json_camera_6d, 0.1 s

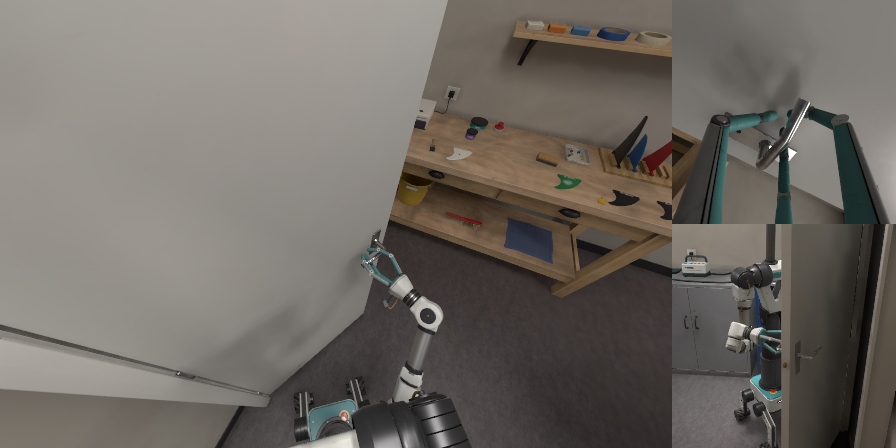R 116 115 924, -63 -61 47, -5 -58 -81, 21, tips 0 -18 200, 15 4 199, -15 9 199. Base. Head -12 52. Camera 1820, 0 -61 -79
{"arm": {"position": [0.116, 0.115, 0.924], "rotation": [-0.771, 0.540, -0.337, -0.050, -0.579, -0.813], "gripper": 0.021, "thumb": [0.000, -0.018, 0.200], "index": [0.015, 0.004, 0.199], "middle": [-0.015, 0.009, 0.199]}, "base": [0.000, 0.000, 0.000], "head": [-0.207, 0.912]}

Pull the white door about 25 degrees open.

{"arm": {"position": [0.116, 0.109, 0.915], "rotation": [-0.773, 0.505, -0.384, -0.004, -0.610, -0.793], "gripper": 0.053, "thumb": [0.000, -0.035, 0.200], "index": [0.034, 0.016, 0.199], "middle": [-0.030, 0.017, 0.199]}, "base": [0.000, 0.000, 0.000], "head": [-0.209, 0.913]}
